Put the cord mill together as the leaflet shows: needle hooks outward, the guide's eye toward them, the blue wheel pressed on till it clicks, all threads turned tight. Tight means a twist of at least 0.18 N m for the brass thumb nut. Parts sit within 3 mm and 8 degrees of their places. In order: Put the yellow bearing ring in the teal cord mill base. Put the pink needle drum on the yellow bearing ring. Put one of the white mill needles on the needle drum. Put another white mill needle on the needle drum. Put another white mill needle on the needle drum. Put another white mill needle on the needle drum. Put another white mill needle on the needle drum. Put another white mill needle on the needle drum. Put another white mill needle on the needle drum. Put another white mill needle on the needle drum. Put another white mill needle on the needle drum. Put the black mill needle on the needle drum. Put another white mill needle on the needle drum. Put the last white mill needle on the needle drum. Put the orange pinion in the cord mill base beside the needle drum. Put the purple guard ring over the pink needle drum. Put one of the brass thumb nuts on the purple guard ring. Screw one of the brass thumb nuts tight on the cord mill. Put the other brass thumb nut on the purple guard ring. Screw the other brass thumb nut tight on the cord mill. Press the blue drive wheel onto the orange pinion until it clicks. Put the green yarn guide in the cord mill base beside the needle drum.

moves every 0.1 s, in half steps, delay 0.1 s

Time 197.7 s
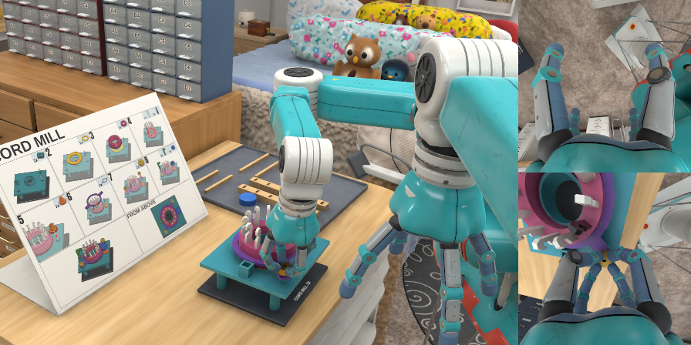C526 R523637440495598517542518411014t500488621i514500621m500515622r484500623e526582503 L550585361500600500490500600126t500573623i573500623m500427623r427500623e559546291

hold
R501506502500496500500t500504498i494500497m500493497r508500496
R501506502499488498500t500500501i499500500m500499500r501500500
R501506502502466495500t500498500i502500500m500502500r499500500
R501506502503442490500t500497500i503500500m500503500r497500500
R501506502505416485500t500495500i505500501m500504500r496500500
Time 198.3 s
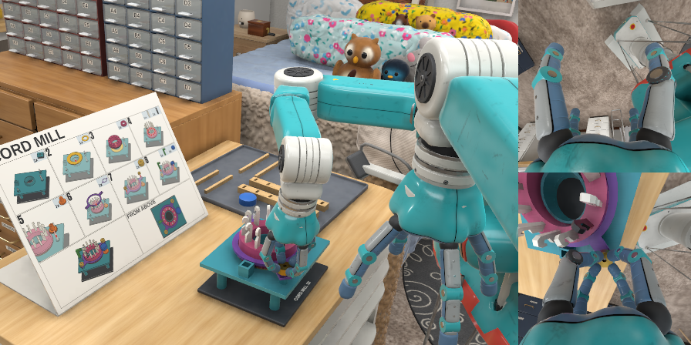C526 R523637440495598517557517420016t500488621i514500620m500517622r483500623e526582504 L550585361500600500490500600126t500573623i573500623m500427623r427500623e559546291

R501504502506396483500t500491501i508500501m500506500r495500499
R500502500506388483500t500487503i510500503m500505501r495500500
R500502500505388481500t500485504i506500502m500503501r497500500
R502502499507386480500t500487504i502500502e499490498
R502498499505388481500t500497501
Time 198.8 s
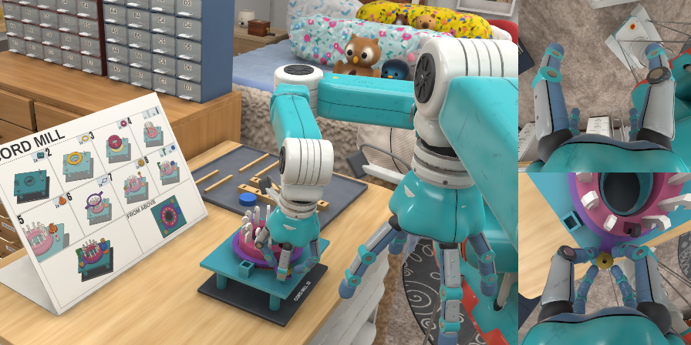C526 R523638440495598517600505502034t500476623i524500623m500523623r477500623e526580504 L549585361501600500490500600126t500573623i573500623m500427623r427500623e559545291

R502496499505390481500t500502500
R503498501506390483500t500504499
R502498499506388483500
R502496499508390482500
R501496502507390480500t500501500
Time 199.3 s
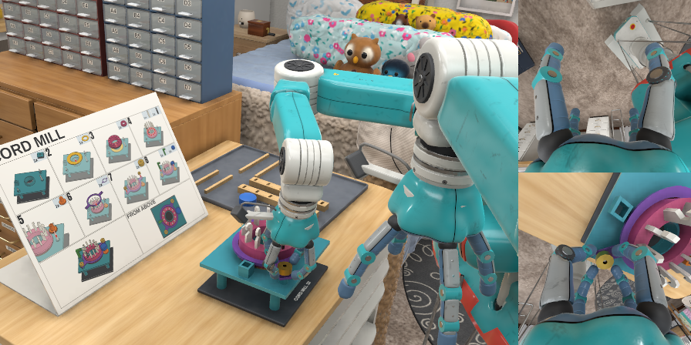C526 R523638440494599516548488587034t500476623i523500623m500523623r477500623e526579504 L549585361501600500490500600126t500573623i573500623m500427623r427500623e559545291

R501498502505390481500
R502498499506390483500
R502496499506390483500
R502496499507388480500e499488498
R501498502507390480500
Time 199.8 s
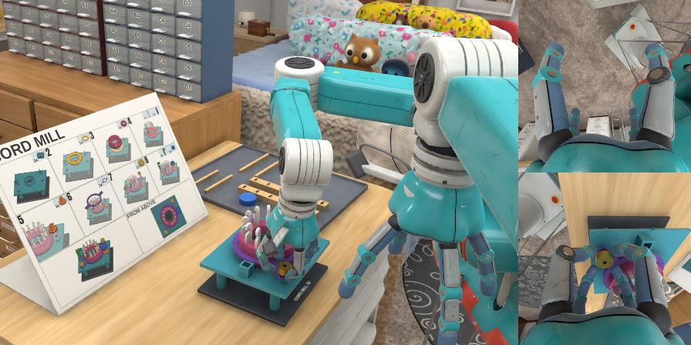C526 R523637440495599516448484584033t500477623i523500623m500523623r477500623e526577504 L549585361501600500490500600126t500573623i573500623m500427623r427500623e559545291

R500498500505390481500
R502498499506390483500
R502498499506390483500
R502498499505390481500
R501496502507390480500
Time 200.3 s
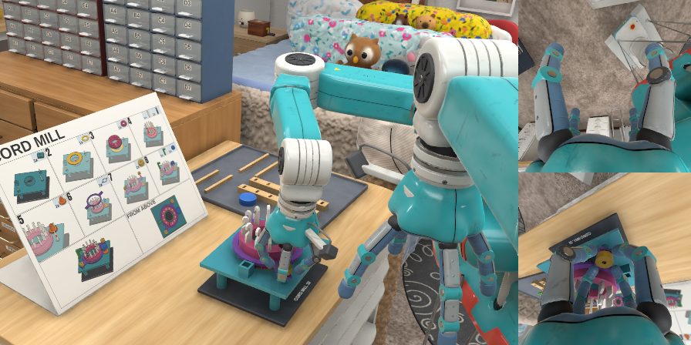C526 R523638440495599516400496496033t500477623i523500623m500523623r477500623e526576503 L549585361501600500490500600126t500573623i573500623m500427623r427500623e559545291

R501496502508388482500
R502498499506390483500
R502498499506392483500
R502498499506402483500
R502498499505418485500
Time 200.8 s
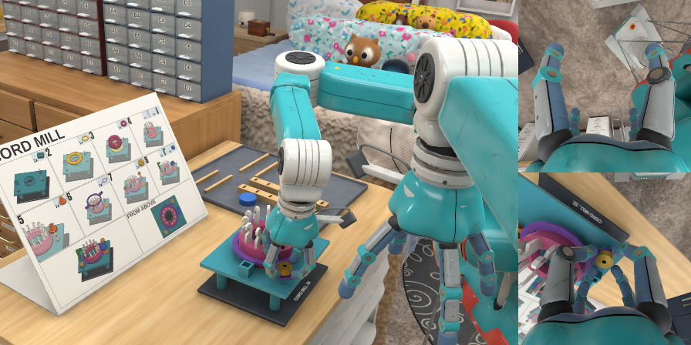C526 R523638440495598517452512413033t500477623i523500623m500523623r477500623e526575503 L549585361501600500490500600126t500573623i573500623m500427623r427500623e559545291

R502498499503450492500
R503496501501482497500
hold
hold
R500498500500504500500t500504500i496500500m500496500r504500500
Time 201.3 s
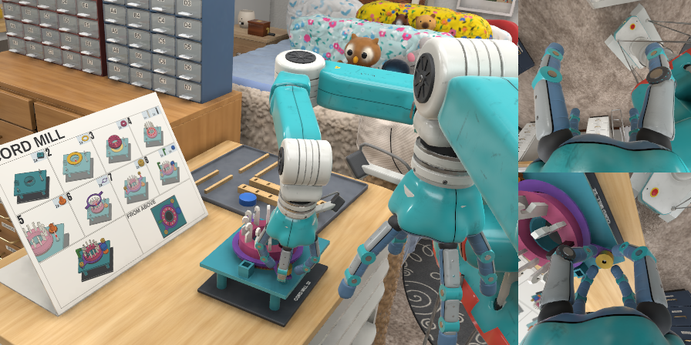C526 R523637440495598517481516403033t500477623i523500623m500523623r477500623e526575503 L549585361501600500490500600126t500573623i573500623m500427623r427500623e559545291

R500498500499508503500i495500500m500495500e500494500
R502498499499510503500t500504500i495500500m500495500r505500500
R503496501499514503500t500504500i494500500m500495500r505500500
R501496502498532505500t500505500i494500500m500495500r505500500
R501498502497556510500t500499500i499500500m500497500r500500499
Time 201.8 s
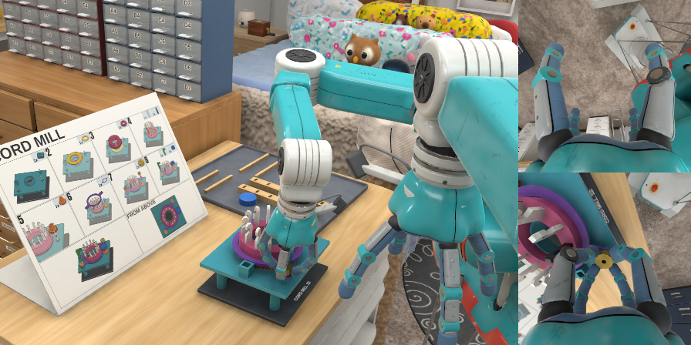C526 R523637440495598517470514406024t500481623i518500624m500518624r481500623e526574503 L549585361501600500490500600126t500573623i573500623m500427623r427500623e559545291

R503498501497582514500t500503498i493500496m500493497r506500497
R502498499494600517500t500507496i487500493m500488493r511500494
R501498502492608518500
R501496502493610520500r511500495
R503496501495610519500i488500494m500488494r512500495
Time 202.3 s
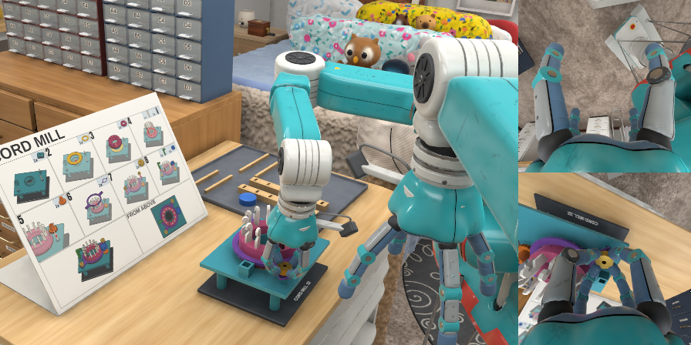C526 R523638440495599516408502460020t500483622i516500623m500517623r483500622e526576504 L549585361501600500490500600126t500573623i573500623m500427623r427500623e559545291

R503496501494610517500t500507497i486500493m500486493r513500494e501498502
R501498502494610517500
R503498501495610519500t500508497i484500492m500484492r515500493
R503496501495610519500t500508496i483500491r515500492
R503496501493610520500
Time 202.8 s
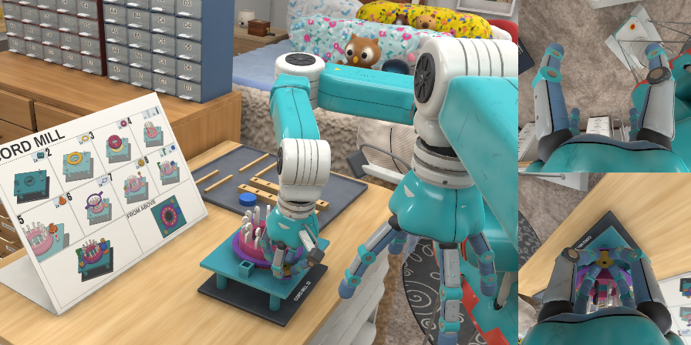C526 R523638440496599516420487558019t500484622i516500623m500517623r484500622e526577504 L549585361500600500490500600126t500573623i573500623m500427623r427500623e559545291

R503498501493610520500
R503498501495610519500
R503496501495610519500
R503496501495610519500m500484491r513501494e499500498
R503498501495608519500
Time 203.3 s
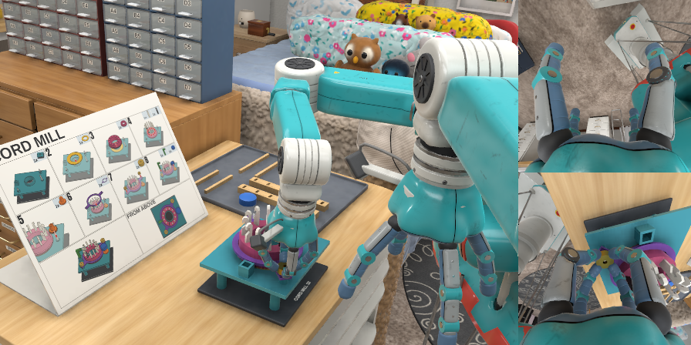C526 R523638440495599516512485598019t500484621i517500623m500517623r484500621e526578504 L549585361501600500490500600126t500573623i573500623m500427623r427500623e559545291

R503498501495610519500
R503498501495610519500
R503498501495610519500
R503498501497610519500
R503498501495610519500i483501490m501485492r513501494
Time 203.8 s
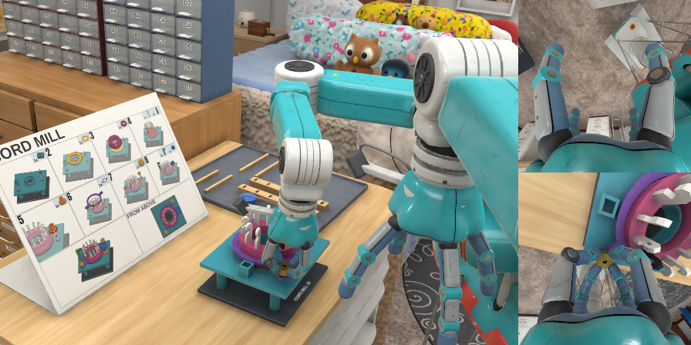C526 R523638440495599516592499540019t500483622i517500623m500516622r484500621e526580504 L549585361501600500490500600126t500573623i573500623m500427623r427500623e559545291

R501498502495610519500t500509496m501486493r513501495e499502498
R501498502495610519500
R503498501495610519500
R502500499494608517500
R500502500496598517500i485501492m501486493r515501493
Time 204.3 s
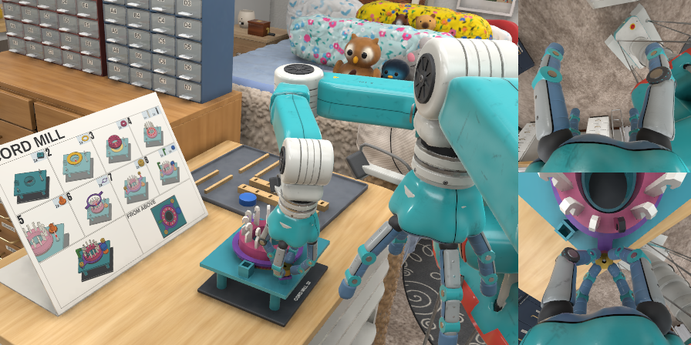C526 R523637440494598517580514442018t500484622i515500622m500516622r483500622e526582504 L549585361501600500490500600126t500573623i573500623m500427623r427500623e559546291

R501502502497582514500
R501502502497550508500
hold
hold
hold
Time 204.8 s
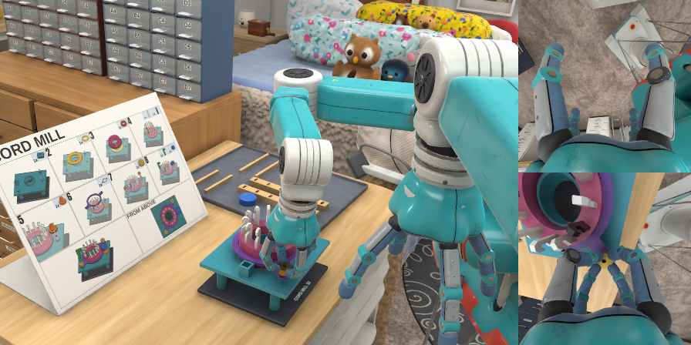C526 R523637440495598517542518411014t500488620i515500622m500516622r483500623e526583504 L549585361500600500490500600126t500573623i573500623m500427623r427500623e559546291

R501502502500496500500t500502499i492500497m500492497r508500497
R501502502501488497500t500501500i499500500m500499500r501500500
R501502502502466495500t500498500i501500500m500501500r499500500
R501502502503442490500t500497501i503500500m500503500r497500500
R500502500503416486500t500495500i504500499m500504499r496500499
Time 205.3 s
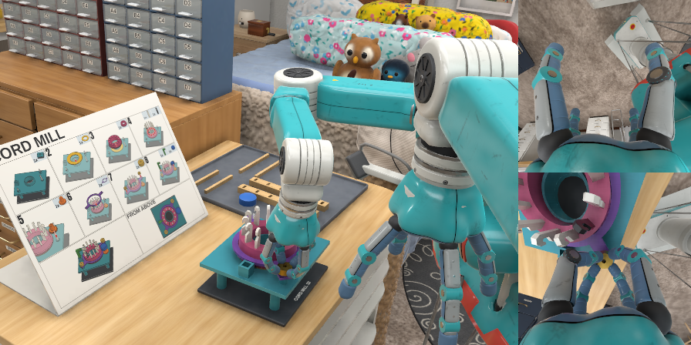C526 R523637440495598517562517424017t500488619i517500622m500518623r481500623e526583504 L549585361500600500490500600126t500573623i573500623m500427623r427500623e559546291

R500502500506398483500t500495501
R500502500506388483500t500494502m500502500e500488500
R499500498505386481500i501500500r499500500
R499502498505388481500t500494502
R499502498505388481500t500493503
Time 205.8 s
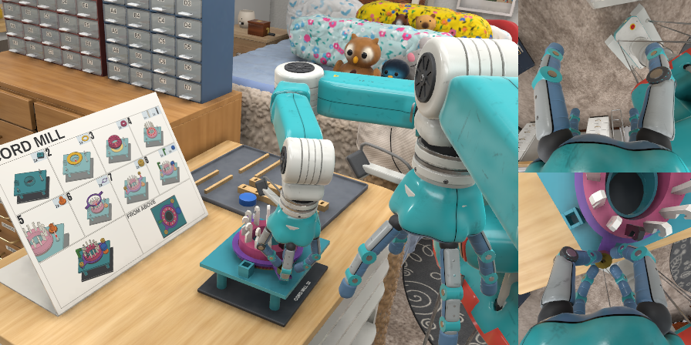C526 R523637440494598517599504511021t500486618i520500622m500521623r478500622e526580504 L550585361500600500490500600126t500573623i573500623m500427623r427500623e559546291

R500502500507388480500
R502502499507386480500t500492504
R502502499507388480500t500495503
R502498499505390481500t500500501i501500500m500501500
R502496499505390481500i502500501m500502500r499500500
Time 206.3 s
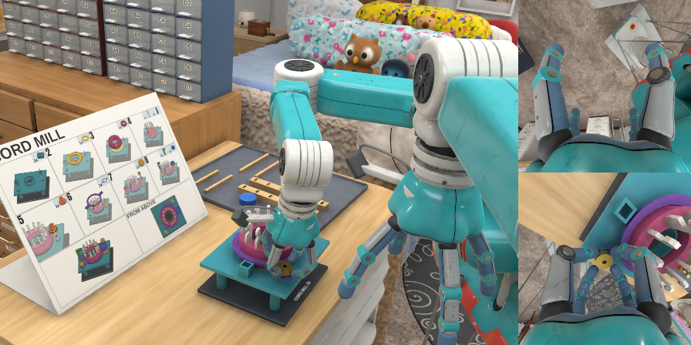C526 R523638440495598517539487591029t500478622i520500622m500521623r478500623e526579504 L549585361501600500490500600126t500573623i573500623m500427623r427500623e559546291

R500496500506390483500t500500501i503500501
R500496500506390483500
R502498499505390481500t500498501i502500501e500488500
R502498499507390480500r500500501
R500496500506390483500
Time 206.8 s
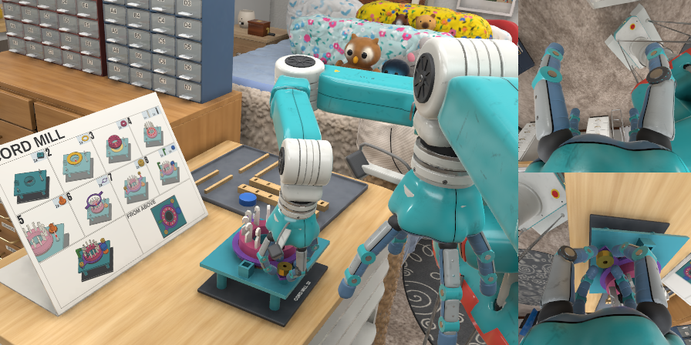C526 R523638440495599516440484578031t500478623i523500623m500522623r477500623e526576504 L549585361501600500490500600126t500573623i573500623m500427623r427500623e559546291

R501496502506390483500m500501501
R503498501506390483500
R502498499507390480500
R500498500507390480500
R500498500506390483500
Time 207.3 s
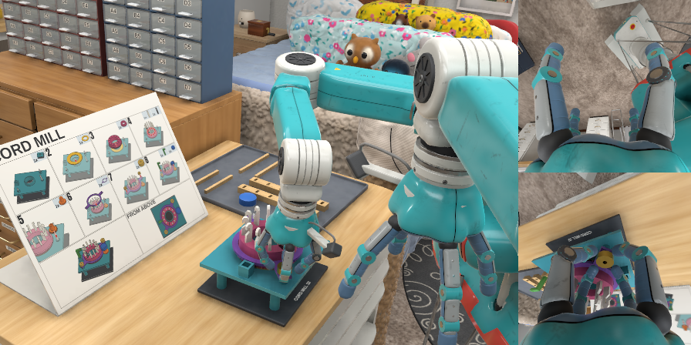C526 R523638440496599517401498487033t500477623i523500623m500524624r477500624e526576503 L549585361501600500490500600126t500573623i573500623m500427623r427500623e559546291

R503498501506390483500
R503496501508390482500
R502496499507392480500
R502498499506402483500e499492498
R502498499503418486500
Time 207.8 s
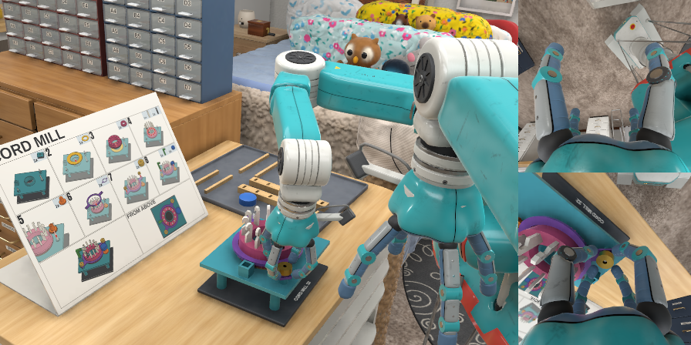C526 R523638440495598517458514410033t500477623i523500623m500524624r477500624e526574503 L549585361501600500490500600126t500573623i573500623m500427623r427500623e559546291

R502496499503450492500
hold
R500498500500498500500
hold
Rt500505500i496500500m500495500r505500500
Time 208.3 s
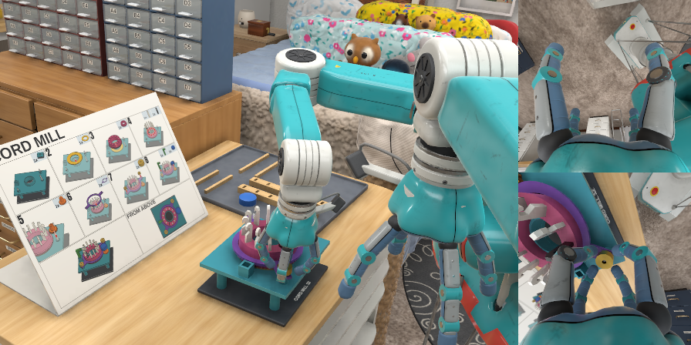C526 R523638440495598517479516403033t500477623i523500623m500524624r477500624e526574503 L549585361501600500490500600126t500573623i573500623m500427623r427500623e559546291

R503498501501504502500i495500500m500494500r506500500
R503498501501508502500t500506500i495500500m500494500
R503496501498508501500t500506500i495500500m500494500r506500500
R502496499499514503500t500502500i495500500m500499500
R502498499499534507500t500502499i498500500m500497499r503500499
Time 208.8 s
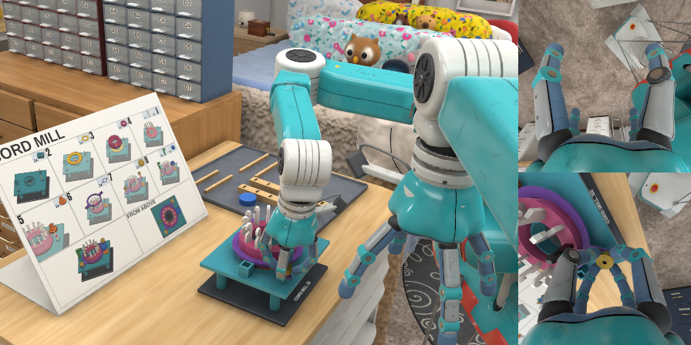C526 R523638440495598517472515405023t500483624i518500624m500519625r482500625e526574503 L549585361501600500490500600126t500573623i573500623m500427623r427500623e559546291

R500498500497558510500t500507496i490500495m500488494r511500494
R500498500494584513500t500514492i483500490m500480489r519500489
R502498499494604517500t500517491i477500486m500476486r524500486
R502496499493612520500
R499496498493612520500i479500488
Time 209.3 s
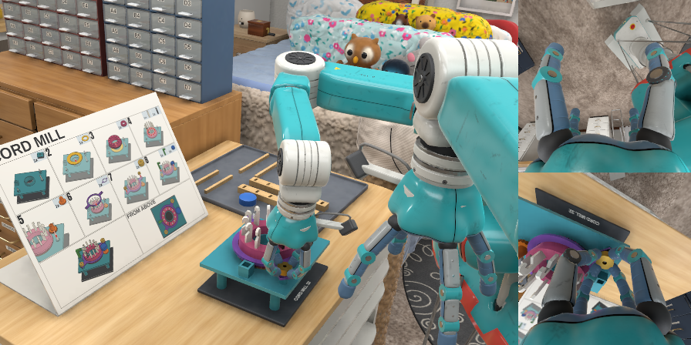C526 R523638440496599517411504455018t500485623i516500622m500516623r484500623e526576503 L549585361501600500490500600126t500573623i573500623m500427623r427500623e559546291

R499496498493614520500e500498500
R499496498493614520500
R500496500494614522500
R500496500494614522500
R500496500495614519500
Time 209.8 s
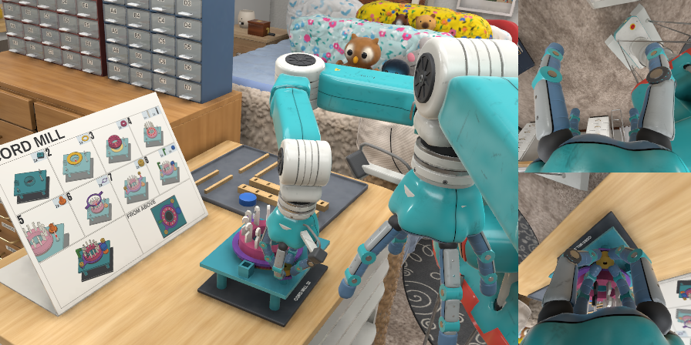C526 R523638440495599516418487556018t500485622i516500622m500517623r484500623e526577504 L549585361500600500490500600126t500573623i573500623m500427623r427500623e559545291

R500496500495614519500
R500496500496614521500
R500496500494614522500
R500496500494612522500e500498500
R500496500496614521500
